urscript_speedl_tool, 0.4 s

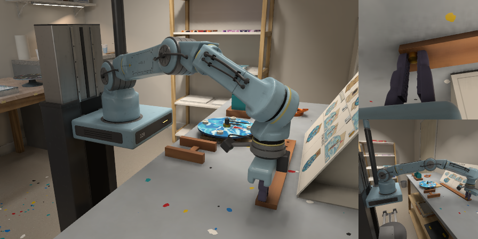R 177 340 555, 0 100 0, 44 0 90, 12. Base. Camera 364, 0 30 95, 100 1 0

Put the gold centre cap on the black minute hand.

speedl(in_tool([0.015, 0.029, -0.060, 0.00, 0.00, 0.00]), a=5)
rq_move(255)
set_base([0.000, 0.000, 0.000])
